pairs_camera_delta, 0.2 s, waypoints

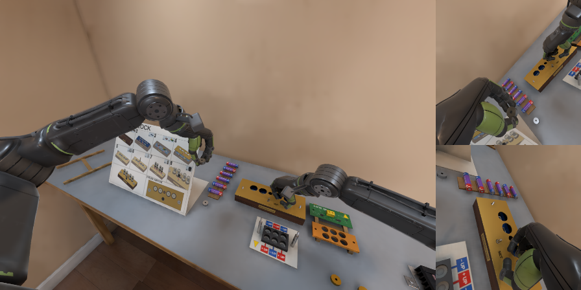R 224 207 573, -1 86 52, -34 -49 80, 4, tips 17 33 106, 18 61 108, 7 44 74, -10 40 66, -22 39 59. L -49 43 477, 0 86 50, -65 38 -66, 14, tips 15 -31 125, 24 -60 126, 6 -59 126, -10 -42 57, -22 -41 52. Base. Camera 1327, 0 -85 -52

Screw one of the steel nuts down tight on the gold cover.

R: position x=+0 y=+10 z=+7 rotation rx=+0.0 ry=+0.4 rz=+0.3 thumb thumb_x=+0 thumb_y=+0 thumb_z=+0 index index_x=+0 index_y=+0 index_z=+0 middle middle_x=+0 middle_y=+0 middle_z=-1 ring ring_x=+0 ring_y=-1 ring_z=-1 little little_x=+0 little_y=+0 little_z=+0 | L: position x=+0 y=+0 z=+0 rotation rx=+0.0 ry=+0.0 rz=+0.1 grip=-14 thumb thumb_x=+1 thumb_y=-9 thumb_z=-2 index index_x=-1 index_y=+5 index_z=-1 middle middle_x=+0 middle_y=+4 middle_z=-1 ring ring_x=+0 ring_y=+0 ring_z=+0 little little_x=+1 little_y=+1 little_z=+1
